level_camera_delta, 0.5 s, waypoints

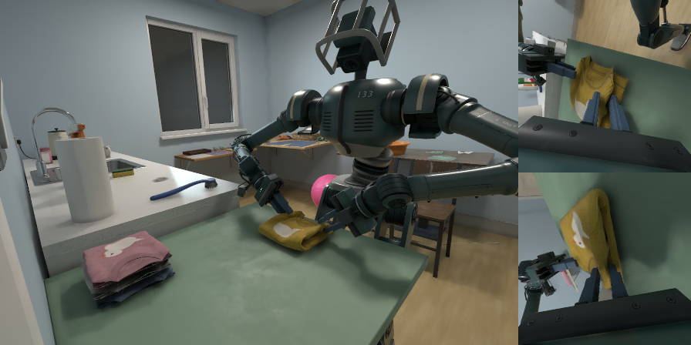R 71 304 736, 54 62 -56, -40 78 48, 19. L 168 304 637, -55 62 57, 47 79 -40, 18. Base. Camera 1182, -1 23 97, 100 5 0

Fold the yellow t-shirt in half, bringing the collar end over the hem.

R448459534 L532458446500500500500
